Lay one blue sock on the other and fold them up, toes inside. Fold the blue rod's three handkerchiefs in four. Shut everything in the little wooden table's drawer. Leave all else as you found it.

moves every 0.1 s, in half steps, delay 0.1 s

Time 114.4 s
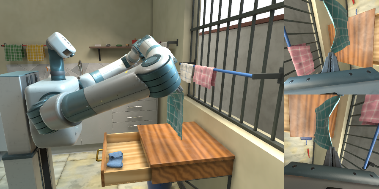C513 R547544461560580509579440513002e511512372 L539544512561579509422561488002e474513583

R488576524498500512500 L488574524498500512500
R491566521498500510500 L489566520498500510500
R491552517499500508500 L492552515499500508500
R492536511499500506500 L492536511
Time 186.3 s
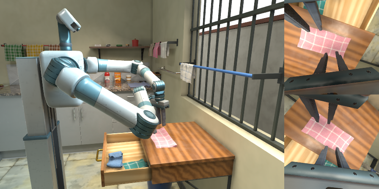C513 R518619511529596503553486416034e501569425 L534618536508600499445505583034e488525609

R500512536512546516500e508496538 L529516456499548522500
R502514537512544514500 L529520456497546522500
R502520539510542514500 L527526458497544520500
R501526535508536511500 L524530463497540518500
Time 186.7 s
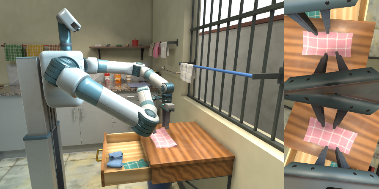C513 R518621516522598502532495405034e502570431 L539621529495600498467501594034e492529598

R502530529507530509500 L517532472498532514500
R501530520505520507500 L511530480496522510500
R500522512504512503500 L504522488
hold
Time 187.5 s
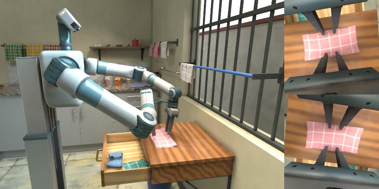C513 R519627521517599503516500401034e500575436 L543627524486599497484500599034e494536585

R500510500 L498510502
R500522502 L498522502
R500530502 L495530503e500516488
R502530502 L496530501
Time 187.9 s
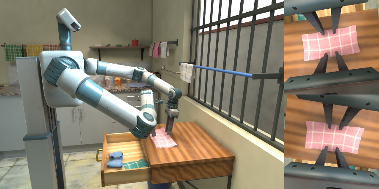C513 R519629521516599503516500401034e500575436 L543629525486599497484500599034e494537585

R500520502 L496520501
hold
hold
R498500500
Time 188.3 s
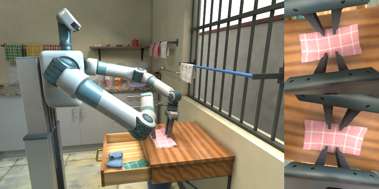C513 R519632522516599503516500401034e499577436 L542632525486599497484500599034e494538584

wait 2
L498500502
R500500500 L498502502
R500502500 L498506502
L496508499
R498502500 L496508499
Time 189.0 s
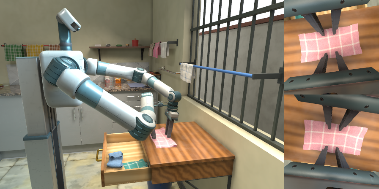C513 R519633522517599503516500401034e499577436 L542633525486599497484500599034e494539584

L496508499
R498502500 L496508499
hold
R500504500 L496506499
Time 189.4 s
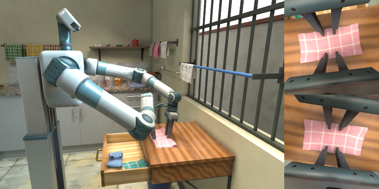C513 R519633522517599503516500401034e498577436 L542634525487599498484500599034e494539584

R500504502
R500506502 L496504499
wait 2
R500504500
R500504500500500500495 L496506499500502500495
hold
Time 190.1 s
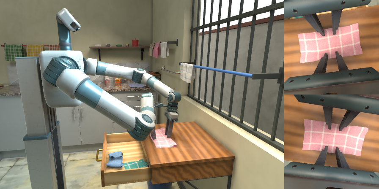C513 R519634522516599503516500401034e498577436 L542634525487599498484500599034e494539584

L496504499
hold
R498502500500500500496 L496504499500500502496
hold
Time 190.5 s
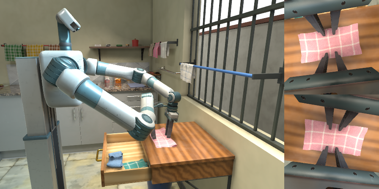C513 R519634522516599503516500401029e498577436 L542634525487599498485500599029e494539584

R498504498
hold
R498504500500500498495 L496504501500500500494
hold
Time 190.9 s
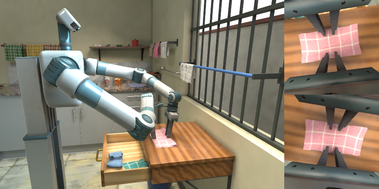C513 R519634522516599503516500401025e498577436 L542634525487599498485500599026e494539583

R498504500 L496506501
hold
R498504500500500500495 L496504501500500500496
hold
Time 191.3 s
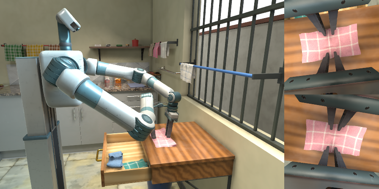C513 R519634522517598503516500401020e498577436 L542634525487599498485500599020e494539583

hold
L496506501
R498504500498500500495 L496506501500500502494
L496504501
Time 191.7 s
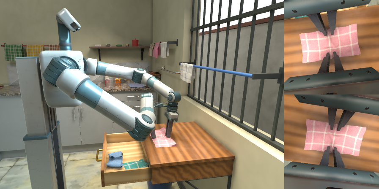C513 R519634522517598503516501401016e498577436 L542634525487599498485500599017e494539584

hold
hold
R498504498500500502494 L496506501500500500494
R498504498500500502494 L496506501500500500494
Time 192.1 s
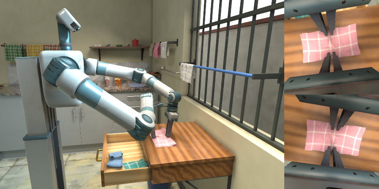C513 R519634522517598503516500401003e498577436 L542634525487599498485500599001e494539583

hold
L496504501
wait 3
L496506501
hold
L496504501
hold
hold
L496506501
hold
hold
L496504501
hold
R498506500
hold
R498504500 L496506501
hold
hold
L496504501
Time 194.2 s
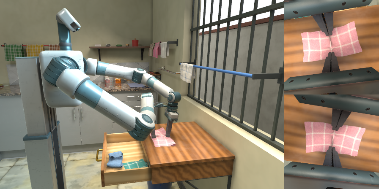C513 R519634522516599503516500401003e498577436 L542634525487599498485500599001e494539584

hold
hold
L496506501
hold
L496504501
hold
hold
L496506501
hold
hold
L496504501
hold
hold
L496506501
hold
hold
L496504501
hold
hold
hold
L496506501
hold
hold
L496504501
hold
hold
hold
L496506501
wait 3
L496500501500500500507
L496496501500500500515
L496492501
L496488501500500500535
L494486501
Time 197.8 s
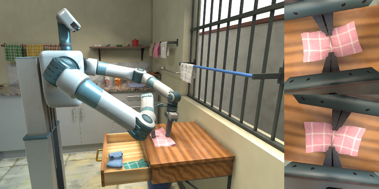C513 R519634522516599503516500401003e498577437 L542634525487599498485500599012e494539584

L490486500
L490492500500500498500
L490498500
L491506503501500496500
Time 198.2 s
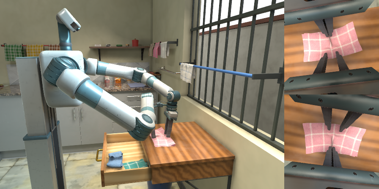C513 R519634522516599503516500401003e498577437 L541632525487599498485500599036e494538585

L492510501
L494510501
L494506501
hold
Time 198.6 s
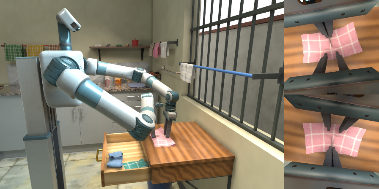C513 R519634522516599503516500401003e498577437 L540633525489599498485500599036e494539587

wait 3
L498500500
L498502500
L498506500
L498508500
L496510499
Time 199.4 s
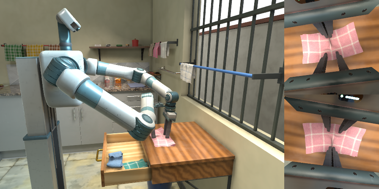C513 R519634522516599503516500401003e498577437 L540634525489599498485500599036e494539587

hold
L496508499
hold
L498506500
hold
L498506500500500500496
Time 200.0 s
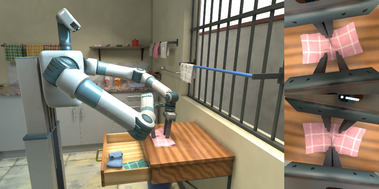C513 R519634522516599503516500401003e498577437 L540634525489599498485500599036e493539587

hold
hold
hold
L496506501500500500496
hold
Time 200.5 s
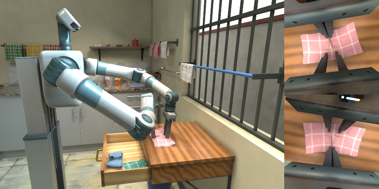C513 R519634522516599503516500401003e498577437 L540634525490599498485500599032e494539586

L496508501500500500495
hold
L498506502500500502495
hold
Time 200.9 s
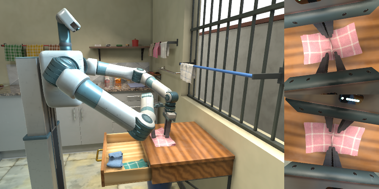C513 R519634522516599503516500401003e498577437 L540634525490599498485500599024e493539587

L498506502500500502496
hold
L496508501500500500495
hold
